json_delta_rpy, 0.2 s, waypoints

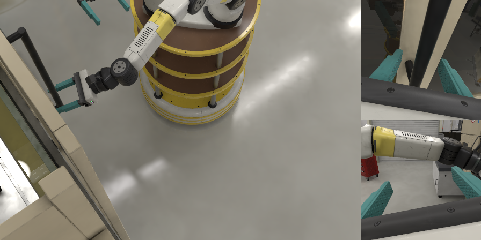R 410 -244 1339, 70 71 -7, 71 -67 22, 110. L 731 -384 1268, 40 -86 -31, -91 -42 0, 67. Camera 1378 137 2975, -35 -5 -93, -15 99 0

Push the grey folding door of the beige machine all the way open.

{"right": {"position": {"x": 0.6, "y": 0.5, "z": 0.1}, "rotation": {"roll": -0.1, "pitch": -0.1, "yaw": 0.1}}, "left": {"position": {"x": 4.3, "y": -6.4, "z": -3.2}, "rotation": {"roll": -0.1, "pitch": -0.1, "yaw": 0.2}}}
